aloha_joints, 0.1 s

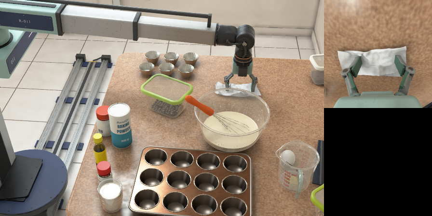R joints 3 87 260 260 1 -87 86, 1027 -43 906, 0 1 -100, 100 3 0, 84. Torso joints 690. Base. Camera 933 -1505 1988, -11 77 -63, 99 12 -3
[0.046, 1.523, 0.260, 0.260, 0.011, -1.524, 1.496, 0.88, 0.690, 0.000, 0.000, 0.000]

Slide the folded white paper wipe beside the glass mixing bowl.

[0.094, 1.521, 0.263, 0.263, 0.011, -1.522, 1.527, 0.88, 0.689, 0.000, 0.000, 0.000]
